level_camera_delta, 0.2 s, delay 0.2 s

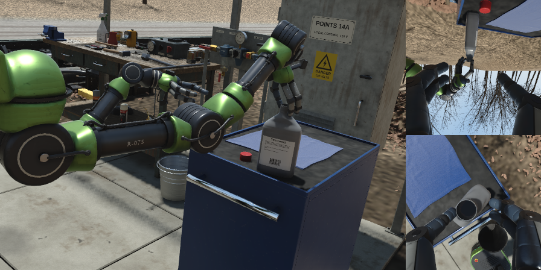R 280 297 1194, 34 93 15, 36 2 -93, 53, tips 0 -36 145, 12 34 146, -12 34 147. L 16 321 1345, 90 17 -41, 42 0 91, 81, tips 0 50 146, 12 -49 147, -12 -49 147. Camera 1428, 3 32 95, 100 -10 0

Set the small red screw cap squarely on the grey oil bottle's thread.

R500462500500500500499t500500500i500500500m500500500 L500463500500500500501t500500500i500500500m500500500
